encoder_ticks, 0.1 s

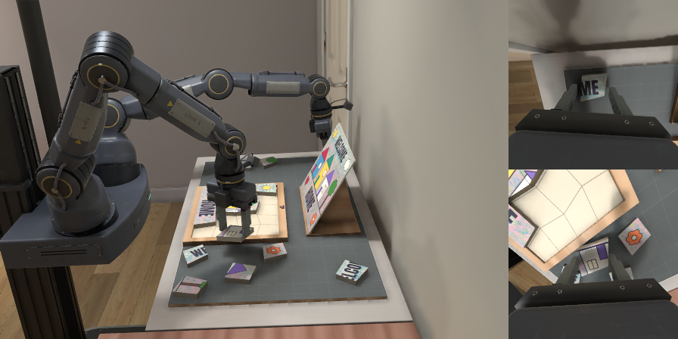R joints 7 31 10 107 -34 48 -32, 443 -219 70, 0 0 -100, 85 -53 0, 56. L joints 7 76 -5 18 -12 76 -16, 729 301 47, 15 -2 -99, -16 -99 0, 60. Torso joints 506. Base. Camera 535 -1330 697, -3 92 -39, 100 1 -6
2128,2398,2156,3271,1656,2596,1686,56,2128,2908,1986,2249,1907,2909,1861,60,506,0,0,2048

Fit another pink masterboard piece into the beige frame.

2126,2410,2212,3285,1618,2607,1512,54,2128,2908,1986,2248,1907,2909,1861,60,506,0,0,2048
